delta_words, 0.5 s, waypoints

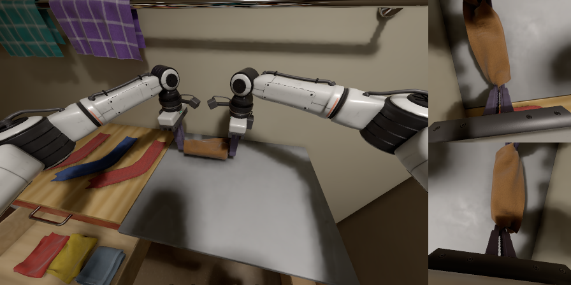R 71 391 383, -3 100 1, 19 0 98, 6. L -130 393 418, 3 100 -1, -19 -1 -98, 5. Base. Head 0 42. Camera 1196, 0 67 74, 100 0 0

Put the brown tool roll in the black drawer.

R up 2 tipleft 1 close 1 L up 3 near 1 tipaway 0 close 5 B500500500 E501500
